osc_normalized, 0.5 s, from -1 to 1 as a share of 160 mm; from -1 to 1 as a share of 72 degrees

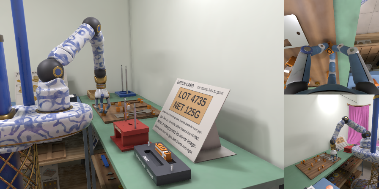R 332 363 41, 0 0 -100, -81 59 0, 13, tips 0 -19 146, 7 5 143, -13 11 147. Base. Camera 98 -1133 422, 31 93 -18, 95 -32 -3

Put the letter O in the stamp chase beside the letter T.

[0.041, -0.068, 0.278, -0.005, -0.002, -0.068, 1.00, 0.000, 0.000, 0.000, 0.000, 0.000, 0.000, -0.009, -0.021, 0.003, 0.000, 0.000, 0.000]
